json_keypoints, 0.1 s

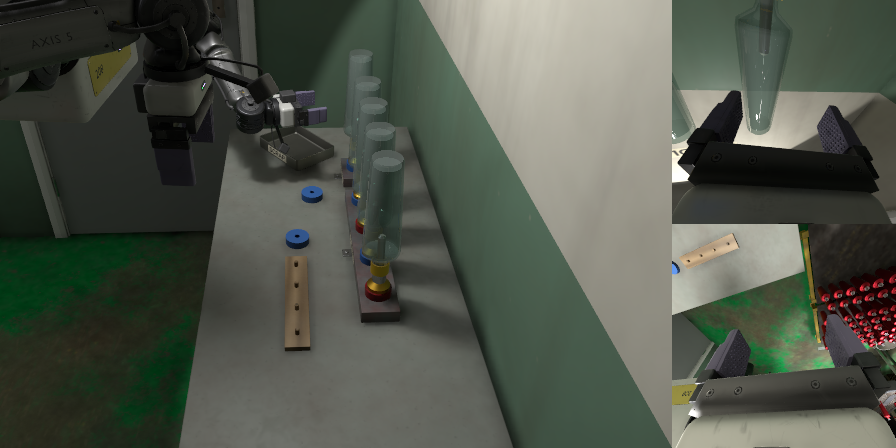R 363 -478 540, 0 0 -100, 0 -100 0, 94. L 452 359 210, 93 37 0, -37 93 0, 94. Base. Camera 568 -1131 915, -3 81 -59, 100 5 2
{"right": {"points": [363.1, -478.0, 659.8, 363.1, -421.1, 539.7, 363.3, -535.1, 539.8]}, "left": {"points": [340.3, 315.1, 210.4, 430.8, 412.3, 210.2, 472.9, 306.4, 210.5]}, "base": [0.0, 0.0, 0.000]}

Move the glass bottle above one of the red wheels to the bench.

{"right": {"points": [363.1, -477.5, 660.1, 363.1, -420.6, 540.0, 363.2, -534.6, 540.1]}, "left": {"points": [340.5, 315.5, 210.5, 431.0, 412.8, 210.4, 473.1, 306.8, 210.7]}, "base": [6.1, -60.2, -0.026]}
